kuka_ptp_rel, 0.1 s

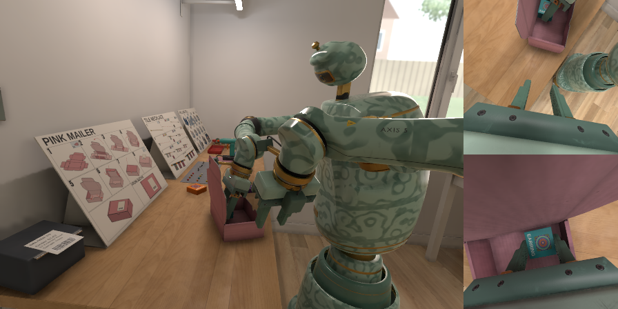R joints 99 -6 -95 92 95 -97 107, 470 135 28, 30 13 -94, 39 -92 -1, 48. L joints 76 111 -59 135 139 -79 -21, 347 358 131, 17 -38 -91, -91 -41 0, 40. Torso joints 204. Base. Camera 390 821 377, 9 -97 -24, -99 -11 5

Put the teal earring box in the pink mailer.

R: PTP_REL {A1 -0.23, A2 -0.15, A3 -0.13, A4 -0.26, A5 -0.28, A6 0.17, A7 -0.10}
R: GRIP(40.7)
